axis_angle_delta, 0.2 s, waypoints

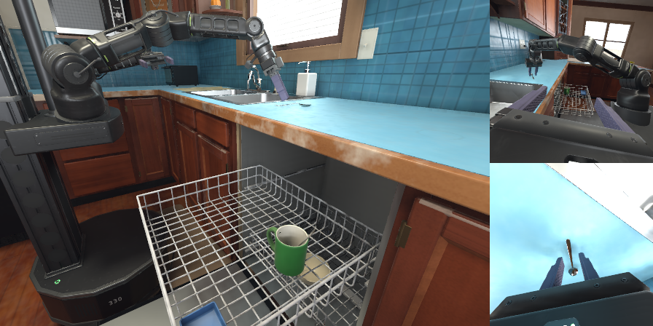R 729 -429 946, 32 -35 -88, 74 67 0, 36. L 384 79 1077, 3 -98 -17, -99 -1 -14, 110. Camera 142 -1099 1031, 48 79 -38, 85 -52 -1

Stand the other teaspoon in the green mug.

right position: 0.3 -0.4 -1.5; rotation: 0.18 -0.70 -0.69 0.1
left rotation: 0.16 -0.85 -0.49 0.1
